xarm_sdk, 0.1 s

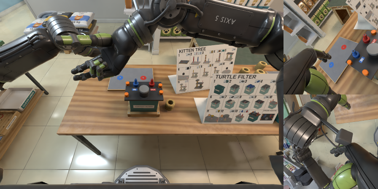R 315 151 520, -53 84 8, 29 27 -92, 96, tips 15 -12 123, 24 105 124, 6 106 125, -10 40 66, -22 39 60. L 508 147 331, 0 0 -100, -91 41 0, 96, tips 15 12 123, 24 -105 124, 6 -106 125, -10 -40 66, -22 -39 60. Base. Head 0 52. Camera 99 1 681, 61 0 -79, 0 -100 0
right.set_servo_cartesian([314.9, 151.1, 519.9, -85.1, -23.1, 30.5])
right.set_gripper_position(850)
right.move_thumb(15.1, -12.3, 123.0)
right.move_index(24.0, 105.4, 124.3)
right.move_middle(5.9, 106.3, 125.3)
right.move_ring(-9.9, 40.3, 66.0)
right.move_little(-21.6, 38.7, 59.9)
left.set_servo_cartesian([508.1, 146.9, 331.4, 179.9, -0.3, -114.5])
left.set_gripper_position(850)
left.move_thumb(15.1, 12.3, 123.0)
left.move_index(24.0, -105.4, 124.4)
left.move_middle(6.1, -106.1, 125.3)
left.move_ring(-9.8, -39.8, 66.0)
left.move_little(-21.6, -38.7, 59.9)
base.move(0.0, 0.0, 0.0)
head.move(0.0, 52.1)

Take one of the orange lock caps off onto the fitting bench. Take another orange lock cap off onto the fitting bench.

right.set_servo_cartesian([351.2, 145.3, 578.0, -63.2, -4.5, 13.4])
right.move_thumb(14.9, -12.0, 123.1)
right.move_index(23.1, 105.6, 124.3)
right.move_ring(-9.9, 40.3, 65.9)
right.move_little(-21.3, 38.4, 60.5)
left.set_servo_cartesian([508.2, 146.8, 332.1, 179.9, -0.3, -114.5])
left.move_thumb(15.0, 12.0, 123.1)
left.move_index(23.1, -105.6, 124.3)
left.move_middle(6.2, -106.2, 125.3)
left.move_ring(-9.9, -39.9, 65.9)
left.move_little(-21.3, -38.4, 60.5)
base.move(0.0, 0.1, 0.0)
